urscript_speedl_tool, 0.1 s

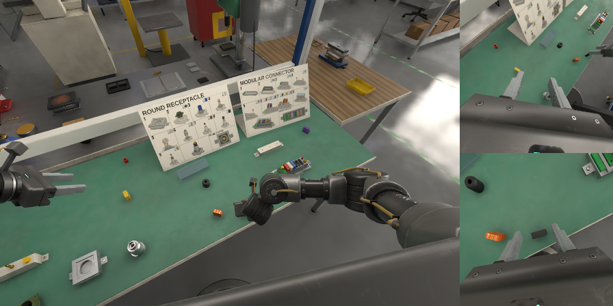R 65 757 328, -8 90 43, 98 0 18, 60. L -426 487 277, 35 79 51, 83 0 -56, 50. Base. Head -11 52. Camera 829, 0 79 62, 100 0 0

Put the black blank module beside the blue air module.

speedl(in_tool([-0.035, 0.000, 0.072, 0.08, 0.00, -0.11]), a=5) # right
rq_move(148) # right
speedl(in_tool([0.000, 0.000, 0.000, 0.00, 0.00, 0.00]), a=5) # left
rq_move(139) # left
set_base([0.000, 0.000, 0.00])
set_head([0.00, 0.00])
